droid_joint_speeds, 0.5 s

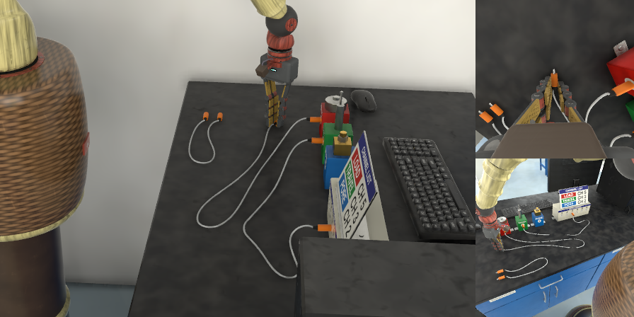R joints -36 74 5 63 0 38 -21, 626 437 22, 0 0 -100, 84 -54 0, 13. Torso joints 405. Base. Camera 544 -1491 964, -1 87 -48, 100 2 2

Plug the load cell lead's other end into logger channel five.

[0.01, -0.08, 0.02, 0.07, 0.00, -0.01, -0.01, 1.00, 0.000, 0.000, 0.000, 0.000]
